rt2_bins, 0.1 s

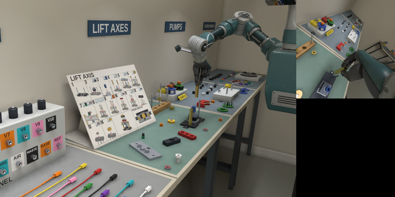R 456 -158 190, -1 0 -100, 3 -100 0, 8, tips 15 35 124, 24 58 126, 6 58 125, -10 43 56, -22 42 51. Base. Camera -11 1234 504, 45 -85 -27, -87 -48 5

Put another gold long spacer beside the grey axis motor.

0 124 129 129 128 128 126 255 128 128 128 128 128 128 128 128 128 128 128 128 128 128 128 128 128 128
